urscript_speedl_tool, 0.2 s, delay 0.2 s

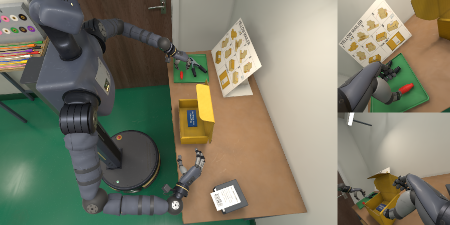R 56 880 297, -10 27 96, 90 -39 20, 70, tips 15 4 124, 21 90 125, 4 89 125, -13 90 121, -27 92 108. L 51 965 911, 2 100 3, -100 2 -3, 42, tips 15 -19 124, 21 -75 125, 4 -75 125, -12 -76 122, -28 -78 109. Base. Camera 1901, -3 86 51, 100 4 0

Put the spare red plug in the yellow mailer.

speedl(in_tool([0.000, 0.000, 0.000, 0.00, 0.00, 0.00]), a=5) # right
rq_move(69) # right
set_thumb([0.000, 0.000, 0.000]) # right
set_index([0.000, 0.000, 0.000]) # right
set_middle([0.000, 0.000, 0.000]) # right
set_ring([0.000, 0.000, 0.000]) # right
set_little([0.000, 0.000, 0.000]) # right
speedl(in_tool([0.000, 0.005, 0.134, 0.00, 0.00, 0.04]), a=5) # left
rq_move(144) # left
set_thumb([0.000, 0.000, 0.000]) # left
set_index([0.000, 0.000, 0.000]) # left
set_middle([0.000, 0.000, 0.000]) # left
set_ring([0.000, 0.000, 0.000]) # left
set_little([0.000, 0.000, 0.000]) # left
set_base([0.000, 0.000, 0.00])
